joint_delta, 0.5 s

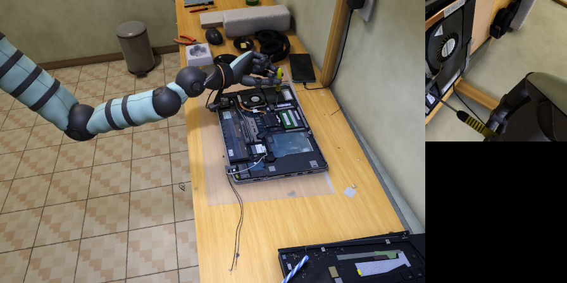R joints 10 23 90 -32 -29 -72, 709 -8 120, 93 -33 -18, 34 94 -2, 4, tips 15 35 124, 21 55 125, 5 54 125, -12 43 56, -28 40 51. Torso joints 223. Base. Camera 495 -667 610, 2 69 -73, 99 -12 -8

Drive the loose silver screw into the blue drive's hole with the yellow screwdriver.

R318488508969476320496t504533484i498481490m500485492r500500501l500500500 B500500500
